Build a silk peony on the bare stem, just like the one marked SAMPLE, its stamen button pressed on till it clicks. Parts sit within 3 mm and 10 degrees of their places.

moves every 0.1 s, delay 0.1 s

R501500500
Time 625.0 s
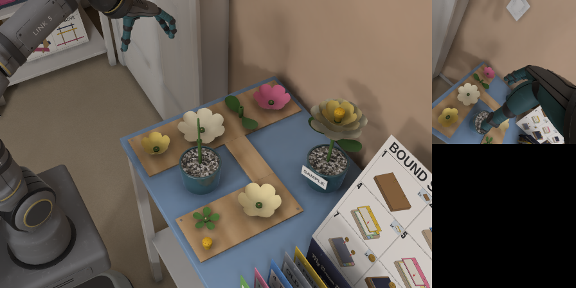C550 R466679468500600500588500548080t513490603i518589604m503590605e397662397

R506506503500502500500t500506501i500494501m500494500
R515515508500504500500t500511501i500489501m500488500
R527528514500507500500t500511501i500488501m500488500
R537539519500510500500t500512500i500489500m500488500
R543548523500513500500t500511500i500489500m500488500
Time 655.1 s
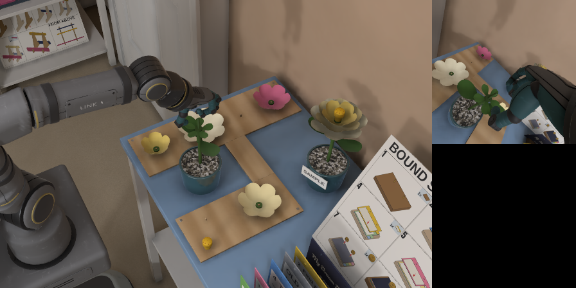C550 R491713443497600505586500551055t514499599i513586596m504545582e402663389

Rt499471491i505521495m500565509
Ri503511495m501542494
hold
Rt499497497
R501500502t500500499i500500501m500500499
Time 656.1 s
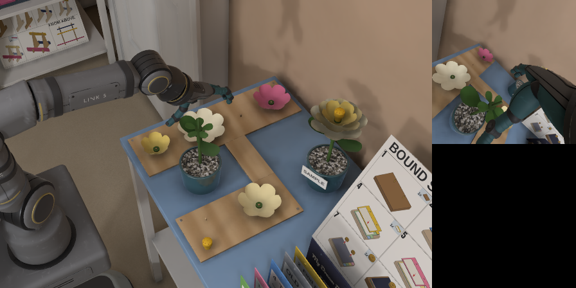C550 R491715451497600504586500551080t513470589i518609591m504610592e405662396

R502532560499500499500
R501540556499500499500
R501547551499500499500
R501554544499500499500
R501559536499500499500
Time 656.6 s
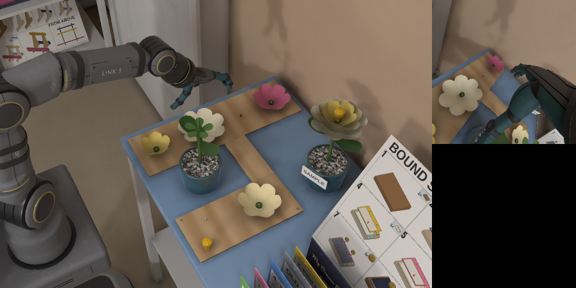C550 R492729474498600502586501551080t513470590i518609591m504610592e412663413

R501563526499500499500
R501563518499500499500
R501555511
R501544505
R500527502500500499500
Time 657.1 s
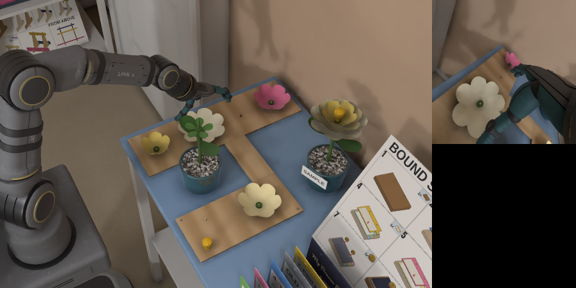C550 R492753484499600500586501551080t513470590i518609591m504610592e418668427

hold
hold
hold
R501500499
hold
R501505499
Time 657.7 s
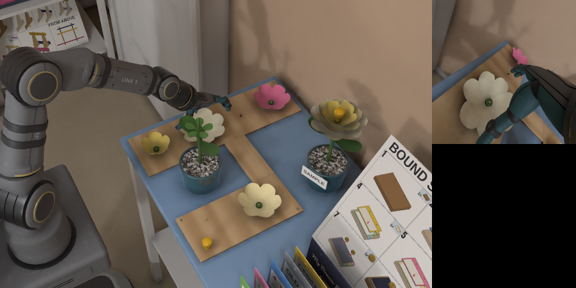C550 R492758484500600500586500551080t513470590i518609591m504610592e418668429

R500514500
R500521500
R500522501
R500517500
R500510500
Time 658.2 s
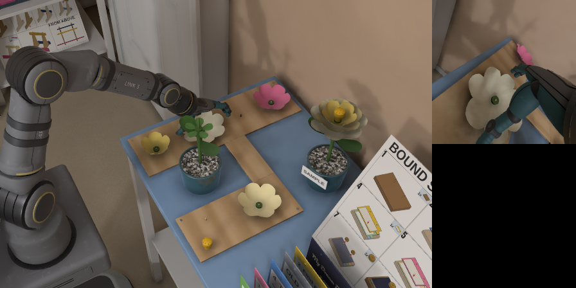C550 R492765484500600500586500551080t513470590i518609591m504610592e420670432

hold
hold
hold
Rt500502503i500496503m500496503
Rt500508507i500490507m500490507
Rt500511509i500488509m500488509
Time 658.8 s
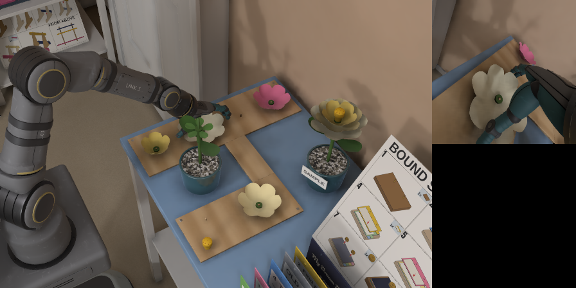C550 R492766484500600500586500551080t513471591i518607592m504608594e420671432

Ri500495504m500494504
Rt500505504i500499500m500499500
Rt500499499i500497501m500500499
Rt500498497i500495502
Rm500499500
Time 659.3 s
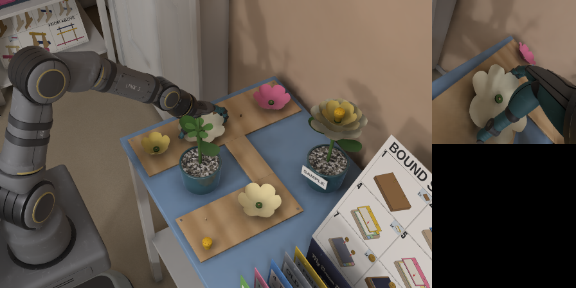C550 R492766484500600500586500551080t513475595i518601597m504600599e420671432

Rt500504502i500495503m500496502
hold
Rt500505503
hold
hold
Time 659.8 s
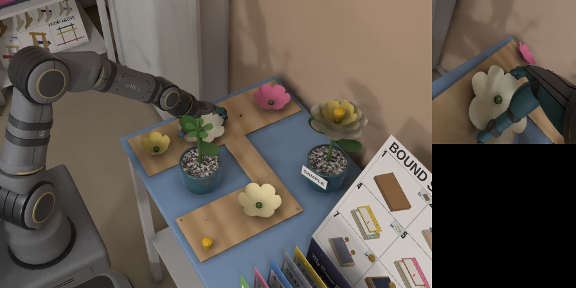C550 R492766484500600500586500551080t513477596i518600598m504597600e420671432

R501494499
R501486500
R501473501
R500461502
R500448502
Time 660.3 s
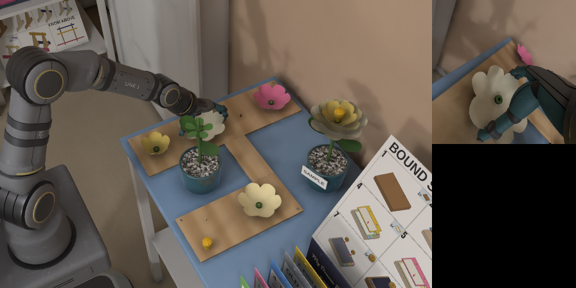C550 R492759485500600500586500551080t514479597i518600598m503597600e418669430

R501439500
R501433495
R501431490
R500431483
R500433477500499500500
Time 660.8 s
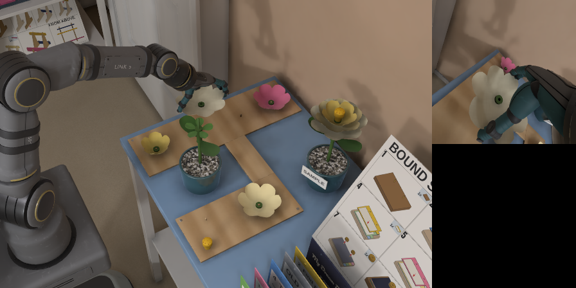C550 R492736483500600500586500551080t514479597i518600598m503597600e413664418

R501437468
R501442461
R501448452
R500456446t498500500i499496502
R500466441
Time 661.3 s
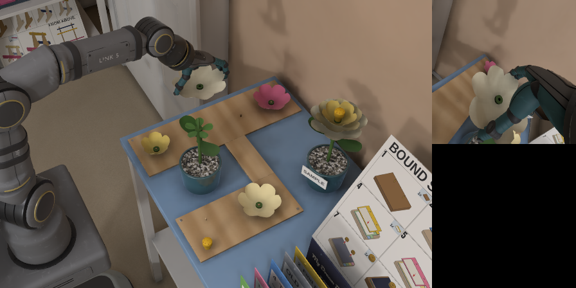C550 R492712469500600500586499552080t513479597i518600598m503597600e408662404

R500476439e487503460
R500490446
R500502457500499501500
R501512473
R501518486t501501500m501498500
